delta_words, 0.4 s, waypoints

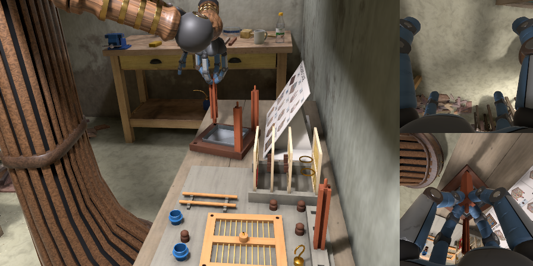R 22 432 1385, 0 100 0, 90 0 -44, 16, tips 0 -17 178, 18 0 178, 0 18 178, -17 0 178. L -72 569 2072, 0 100 0, 62 0 -79, 195, tips 0 110 179, 110 0 179, 0 -110 179, -110 0 179. Camera 673, -3 44 90, 100 7 0

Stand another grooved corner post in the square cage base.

R down 10 away 2 tipaway 0 close 15t500528480i459500467m500459467r541497467 L up 1 tipaway 0
